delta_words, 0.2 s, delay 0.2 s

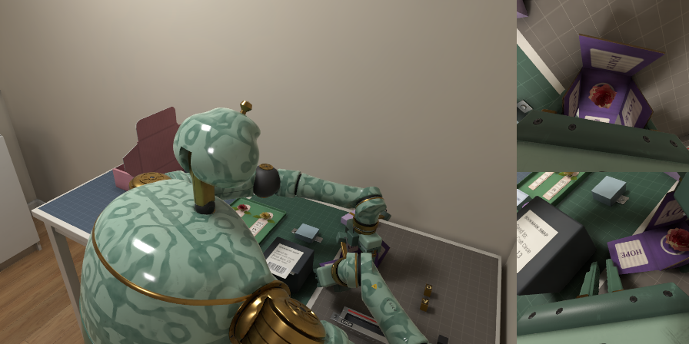R 187 758 767, -24 72 65, 94 1 33, 14. L 303 767 833, 0 100 -1, 33 -1 -95, 81. Base. Camera 779, 0 49 87, 100 -1 0

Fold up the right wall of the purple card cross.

R right 13 up 24 away 4 tipaway 6 tipright 6 open 1 L left 1 down 3 near 1 tipnear 1 close 4 B500500500
